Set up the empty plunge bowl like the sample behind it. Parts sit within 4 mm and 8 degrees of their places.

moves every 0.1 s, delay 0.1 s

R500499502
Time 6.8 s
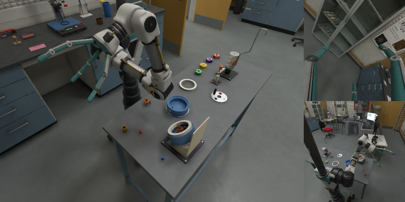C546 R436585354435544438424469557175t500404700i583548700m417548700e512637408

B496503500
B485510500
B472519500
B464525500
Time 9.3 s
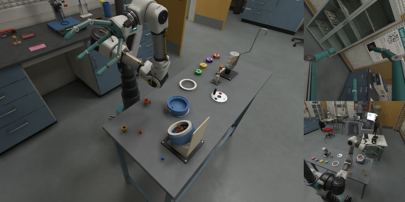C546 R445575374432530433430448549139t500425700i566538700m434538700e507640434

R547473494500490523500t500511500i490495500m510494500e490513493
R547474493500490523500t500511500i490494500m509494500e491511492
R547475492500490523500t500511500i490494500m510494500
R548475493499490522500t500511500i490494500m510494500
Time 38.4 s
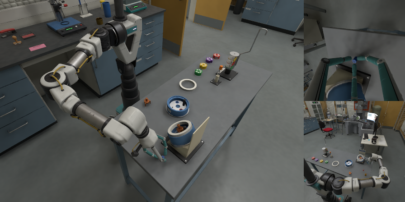C546 R515688342543590495466522591019t500484699i514508700m486508700e402614384

Rt500505500i495497500m504497500
Rt500501500i498499499m505497500
Rt500503498i494497497m505497497
Rt500508497i489494495m510494495
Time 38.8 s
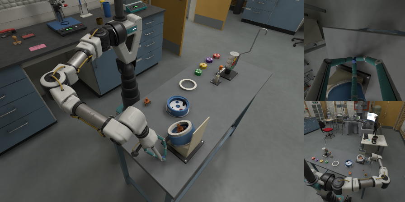C546 R515688342543590495466522591012t500487700i510506700m489506700e402613384

R500497502t500509497
R500489502i490494496m510494496
R500478502500499501500
R501462503499495502500
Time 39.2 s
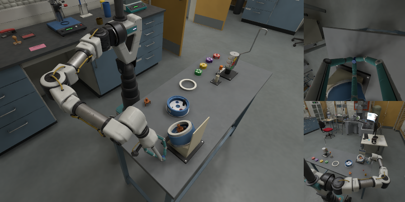C546 R515687342543590495466522591010t500489699i509505699m490506699e402613384

R502450506498491503500
R504445510497486505500
R506447515496481506500
R508454521496478507500
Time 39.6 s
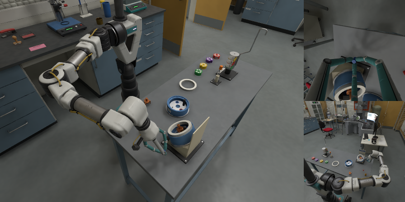C546 R515673343541591496457523588010t500489699i509505699m490506699e404609384

R509461526497477506500
R510469531497477506500e518486497
R511476535498477506500
R513482538498476506500
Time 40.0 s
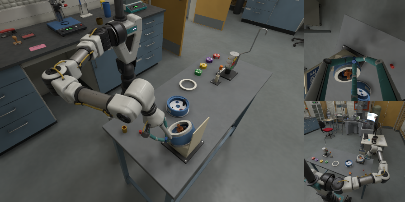C546 R517660351534594502435522572010t500489699i509505699m490506699e410605382

R513488541498476505500
R514493542499476504500
R513496542499476504500
R514499543500476504500
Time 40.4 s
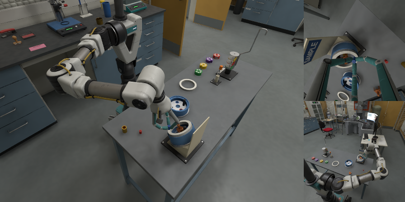C546 R521655365527596508416519551010t500489699i509505699m490506699e416602382

R514501542500476504500
R514504542501476503500
R514505542501476502500
R513506542501476502500
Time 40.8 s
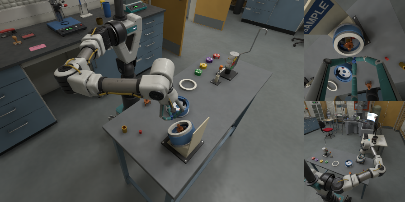C546 R525656379519597515404515525010t500489699i509505699m490506699e424602381

R513506542502476502500e522501500
R513508542502476501500
R513509541503476501500
R513510541503476500500
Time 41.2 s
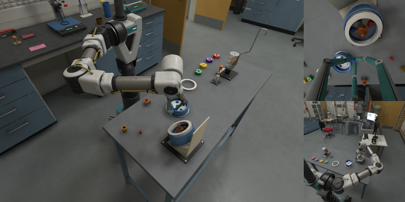C546 R529659394512597521401513497010t500489699i509505699m490506699e432602381

R514511541504477500500
R514514543504477500500
R514518545504477500500
R514523545504480499500
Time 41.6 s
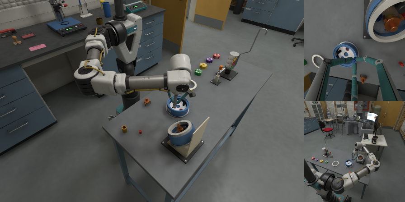C546 R533663408505596527405513470010t500489699i509505699m490506699e441605382

R513527543503485499500
R510525533502491499500
R506520523
R503512513500498500500
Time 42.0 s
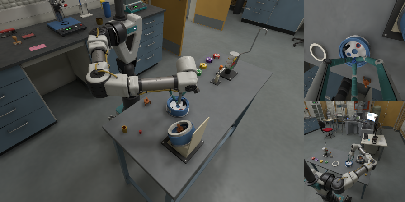C546 R537671422500595531413515453010t500489699i509505699m490506699e450610384

hold
hold
hold
R500499501i491493496m509493496
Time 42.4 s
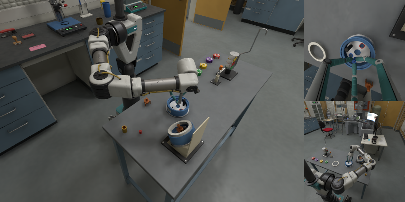C546 R537675425499595531414515451010t500488699i509505699m490506699e451611384

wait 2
R502500509499500499500
R504501517498500499500
R506506522498500498500e508500502
R506511520498500499500
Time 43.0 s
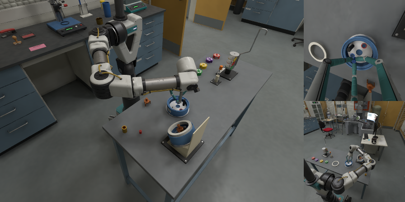C546 R538675428500595530414515451010t500488699i510505699m490506699e452611384

R504513514
R501512507
R500511503
R500510502
